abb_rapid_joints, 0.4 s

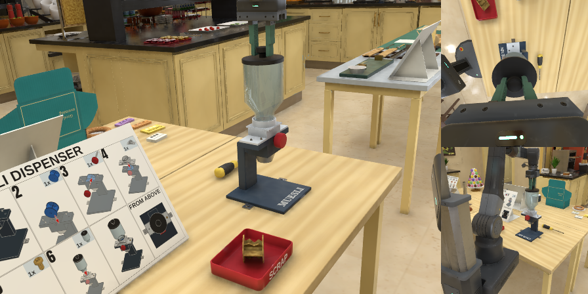R joints -3 30 67 0 83 -72, 584 -40 1152, 0 0 -100, 97 -26 0, 31. Torso joints 489. Base. Camera 281 1008 1325, 35 -86 -36, -93 -36 -6
MoveAbsJ [-2.8,29.5,67.4,-0.2,83.0,-72.1], vmax, fine, tool0;
g_MoveTo 30.8;
Set_torso [489.5];
Set_base [0.0,0.0,0.0];

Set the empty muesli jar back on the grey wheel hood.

MoveAbsJ [-2.9,29.8,68.3,-0.2,81.9,-72.0], vmax, fine, tool0;
g_MoveTo 0.0;
Set_base [0.0,0.1,0.0];
